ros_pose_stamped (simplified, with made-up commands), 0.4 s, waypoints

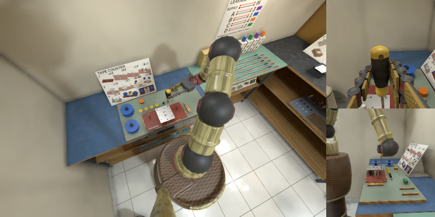R 454 -115 1039, 1 99 -13, 100 -1 -1, 32. Camera 35 155 1728, 43 -23 -87, -47 -88 0
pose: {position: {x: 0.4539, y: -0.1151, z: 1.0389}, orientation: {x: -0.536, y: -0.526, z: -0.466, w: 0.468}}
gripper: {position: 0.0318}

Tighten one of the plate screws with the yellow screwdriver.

pose: {position: {x: 0.4529, y: -0.1140, z: 1.0334}, orientation: {x: -0.545, y: -0.517, z: -0.474, w: 0.459}}
gripper: {position: 0.0000}
